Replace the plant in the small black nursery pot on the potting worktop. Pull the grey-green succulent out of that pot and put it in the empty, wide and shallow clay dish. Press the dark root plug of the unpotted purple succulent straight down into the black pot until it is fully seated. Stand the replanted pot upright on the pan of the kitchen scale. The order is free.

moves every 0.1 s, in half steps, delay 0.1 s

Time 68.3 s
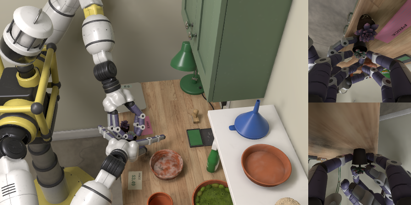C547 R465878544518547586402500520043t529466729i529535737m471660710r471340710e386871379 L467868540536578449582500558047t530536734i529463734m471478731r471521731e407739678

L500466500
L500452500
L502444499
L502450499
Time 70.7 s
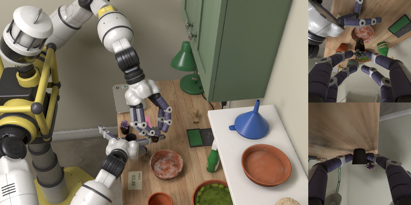C547 R465878544518548586402500520043t529466729i529535737m471660710r471340710e386871379 L500824508537580453578501563042t530533734i529465735m471480731r471518731e422752659

L547572456495496494500
L525594477
L509602493e505508491
L500606500e504506492
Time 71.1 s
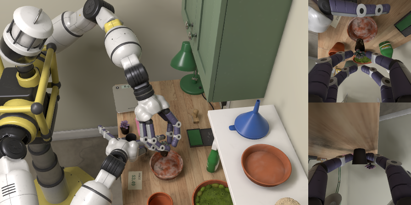C547 R465878544518547586402500520043t529466729i529535737m471660710r471340710e386871379 L509840500538579453577501564042t530533734i529465735m471480731r471518731e428761647

L498600501
L500590503
L500572503
L497550502
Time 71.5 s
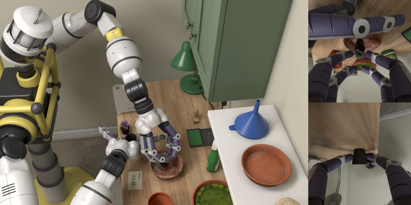C547 R465878544518547586402500520043t529466729i529535737m471660710r471340710e386871379 L509860500540578452577501564042t530533734i529465735m471480731r471518731e430764645

L497536500
L500524500
L498520501
L498510501
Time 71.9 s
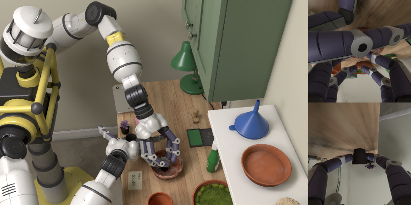C547 R465878544518547586402500520043t529466729i529535737m471660710r471340710e386871379 L509867500540578452577501564042t530533734i529465735m471480731r471518731e430765644

L500504500
hold
hold
L500500500
